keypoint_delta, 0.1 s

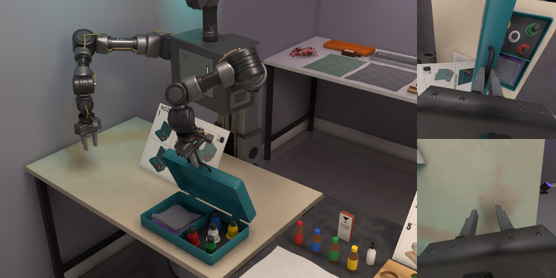R -540 1107 2029, 0 100 0, -66 0 -75, 40. L -55 942 1594, 22 95 24, -62 32 -71, 10. Base. Camera 1230, -1 47 88, 100 2 0

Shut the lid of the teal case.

R500500500 L498501499501500503495503496 B500500500
